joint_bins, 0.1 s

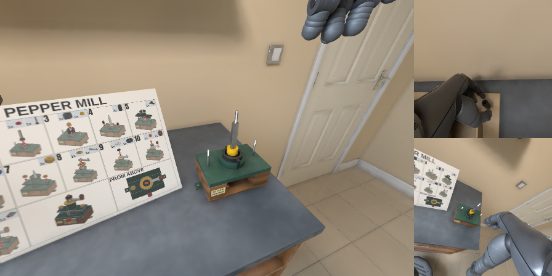R joints 169 27 -76 89 -61 116 -108, 304 -88 386, -3 0 -100, 100 0 -3, 96, tips 15 -12 123, 21 106 124, 4 106 125, -13 107 122, -28 104 102. L joints -40 119 50 51 96 -56 42, 628 644 66, 20 -17 -97, -65 -76 0, 15, tips 15 -26 125, 15 -68 126, 6 -44 74, -10 -40 66, -21 -39 60. Torso joints 133. Base. Head 0 17. Camera 215 2 367, 86 0 -52, 0 -100 0

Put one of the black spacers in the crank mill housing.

128 128 128 128 128 128 128 255 128 128 128 128 128 128 128 128 128 128 128 128 128 128 128 124 128 129 125 131 131 125 41 128 128 128 128 128 128 128 128 128 128 128 128 128 128 128 128 128 128 128 128 128
